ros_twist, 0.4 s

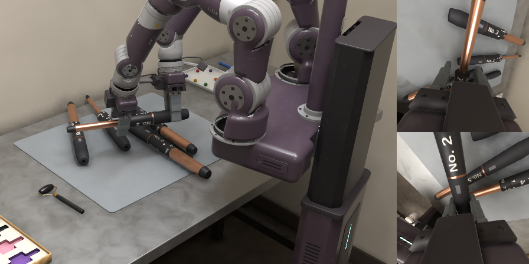R 324 30 963, -25 20 -95, 72 -61 -32, 34. L 421 147 962, 25 -21 -94, 73 -60 33, 56. Base. Camera -467 1422 1814, 40 -78 -49, -87 -49 7

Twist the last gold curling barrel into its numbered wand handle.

right_twist: {linear: {x: 0.000, y: 0.000, z: 0.000}, angular: {x: 0.00, y: 0.00, z: 0.00}}
right_gripper: {position: 0.024}
left_twist: {linear: {x: 0.001, y: 0.003, z: 0.003}, angular: {x: 0.00, y: 0.01, z: 0.00}}
left_gripper: {position: 0.056}
cmd_vel: {linear: {x: 0.000, y: 0.000}, angular: {z: 0.000}}
